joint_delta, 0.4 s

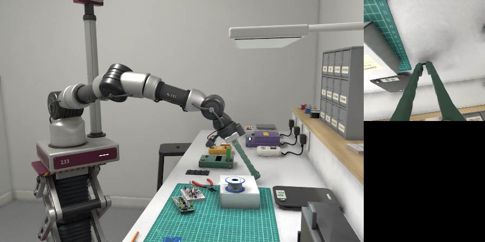R joints -8 71 48 52 -44 41 -8, 751 410 35, 32 41 -85, -79 62 0, 8. Torso joints 170. Camera 1483 -358 390, -82 54 -17, 56 83 -2

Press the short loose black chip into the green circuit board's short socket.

R424379307654468430903500
